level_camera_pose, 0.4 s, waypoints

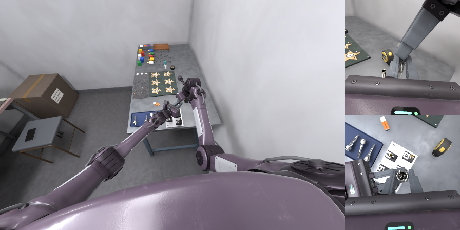R 54 588 544, -25 91 33, 76 -2 65, 26. L 52 623 542, 63 18 75, 77 -2 -64, 13. Camera 1593, 0 82 58, 100 0 0
R514647386475591533576498565026 L513656386563518575577498436013

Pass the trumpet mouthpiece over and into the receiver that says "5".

R514647386475591533576498565047 L513656386563518575577497436000
